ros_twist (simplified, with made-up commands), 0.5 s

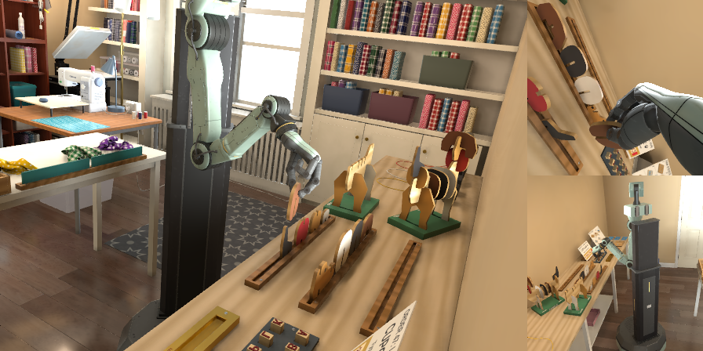R 446 282 232, 45 -22 -86, 44 90 1, 3, tips 19 44 148, 31 66 150, 7 66 150, -13 51 67. Base. Camera 1537 -10 632, -94 16 -31, 13 99 11

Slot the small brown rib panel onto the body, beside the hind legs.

twist: {linear: {x: -0.142, y: 0.163, z: 0.069}, angular: {x: 0.00, y: 0.01, z: 0.56}}
gripper: {position: 0.000}
thumb: {thumb_x: 0.000, thumb_y: 0.000, thumb_z: 0.000}
index: {index_x: 0.000, index_y: 0.000, index_z: 0.000}
middle: {middle_x: 0.000, middle_y: 0.000, middle_z: 0.000}
ring: {ring_x: 0.000, ring_y: 0.000, ring_z: 0.000}
cmd_vel: {linear: {x: 0.000, y: 0.000}, angular: {z: 0.000}}
